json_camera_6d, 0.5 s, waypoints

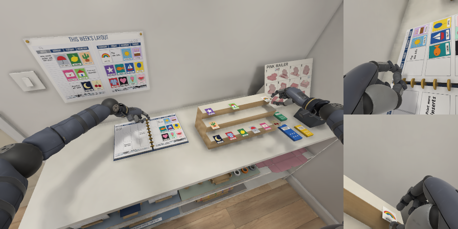R 546 -81 713, -20 12 97, -22 -97 8, 10, tips 15 29 125, 16 65 126, 6 43 74, -10 40 66, -22 39 60. L -184 55 764, 3 73 69, -60 56 -57, 0, tips 33 -78 94, 29 -110 122, 6 -41 64, -10 -37 59, -22 -38 54. Base. Head -9 42. Camera 604, 0 -74 -67
{"right": {"position": [0.546, -0.081, 0.713], "rotation": [-0.954, 0.197, -0.225, -0.219, -0.972, 0.079], "gripper": 0.010, "thumb": [0.015, 0.029, 0.125], "index": [0.016, 0.065, 0.126], "middle": [0.006, 0.043, 0.074], "ring": [-0.010, 0.040, 0.066], "little": [-0.022, 0.039, 0.060]}, "left": {"position": [-0.184, 0.055, 0.764], "rotation": [0.799, 0.397, -0.451, -0.600, 0.561, -0.570], "gripper": 0.000, "thumb": [0.033, -0.078, 0.094], "index": [0.029, -0.110, 0.122], "middle": [0.006, -0.041, 0.064], "ring": [-0.010, -0.037, 0.059], "little": [-0.022, -0.038, 0.054]}, "base": [0.000, 0.000, 0.000], "head": [-0.155, 0.735]}

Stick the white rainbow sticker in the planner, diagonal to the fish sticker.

{"right": {"position": [0.548, -0.081, 0.715], "rotation": [-0.955, 0.200, -0.221, -0.222, -0.972, 0.080], "gripper": 0.010, "thumb": [0.015, 0.029, 0.124], "index": [0.015, 0.064, 0.125], "middle": [0.006, 0.043, 0.074], "ring": [-0.010, 0.041, 0.066], "little": [-0.021, 0.039, 0.060]}, "left": {"position": [-0.201, 0.046, 0.777], "rotation": [0.791, 0.412, -0.452, -0.611, 0.556, -0.564], "gripper": 0.000, "thumb": [0.032, -0.078, 0.095], "index": [0.029, -0.110, 0.122], "middle": [0.006, -0.041, 0.064], "ring": [-0.010, -0.037, 0.059], "little": [-0.022, -0.038, 0.055]}, "base": [0.000, 0.000, 0.000], "head": [-0.154, 0.735]}
